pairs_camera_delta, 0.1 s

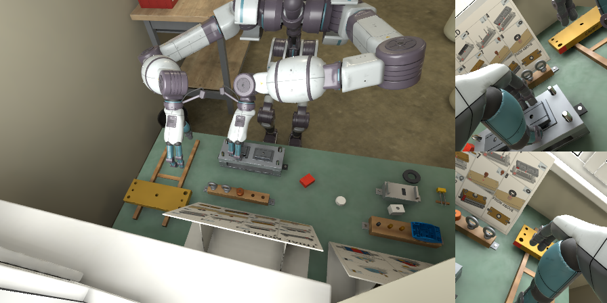R -164 -8 987, 11 56 82, -25 81 -52, 110, tips 21 -7 153, 34 123 154, 10 123 155. L 46 -13 1027, 12 59 80, 27 -80 54, 39, tips 22 -29 153, 34 -88 154, 9 -89 155. Base. Camera 925, -11 -56 -82

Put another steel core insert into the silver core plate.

R: position x=-12 y=+15 z=-3 grip=-1 thumb thumb_x=+0 thumb_y=+1 thumb_z=+0 index index_x=+0 index_y=+0 index_z=+0 middle middle_x=+0 middle_y=-1 middle_z=+0 | L: grip=-15 thumb thumb_x=+1 thumb_y=-11 thumb_z=-2 index index_x=-1 index_y=+5 index_z=-1 middle middle_x=-1 middle_y=+7 middle_z=-2 | base forward=+0 left=+0 turn_left=+0.0
